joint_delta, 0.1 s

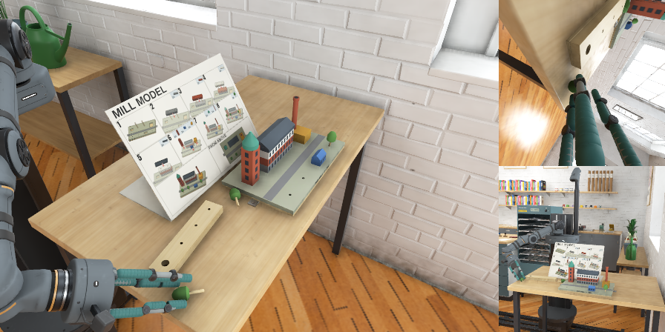R joints -24 62 105 17 -90 -92 -62, 732 -19 37, 49 72 -50, -58 69 43, 42. Torso joints 827. Base. Camera 1066 -281 650, -43 66 -61, 84 54 0

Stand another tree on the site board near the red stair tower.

R509490505498499504495494
